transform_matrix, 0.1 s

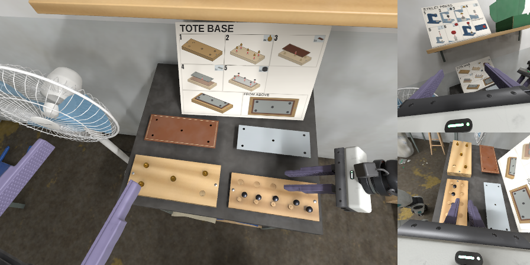R 425 -216 95, 34 58 -74, 86 -51 0, 27. L 488 148 424, 75 -66 -7, -66 -75 -7, 128. Base. Camera 364 11 691, 42 -6 -90, -31 -95 -8
right matrix: 0.378 0.862 0.338 0.425 0.641 -0.507 0.577 -0.216 0.668 -0.001 -0.744 0.095; gripper: 0.027
left matrix: 0.003 -0.660 0.751 0.488 -0.100 -0.748 -0.656 0.148 0.995 -0.073 -0.069 0.424; gripper: 0.128
base: 0.000 0.000 0.000

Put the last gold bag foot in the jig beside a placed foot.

right matrix: 0.379 0.863 0.333 0.411 0.642 -0.504 0.577 -0.240 0.666 -0.005 -0.746 0.092
left matrix: 0.005 -0.658 0.753 0.488 -0.101 -0.749 -0.655 0.148 0.995 -0.073 -0.070 0.424
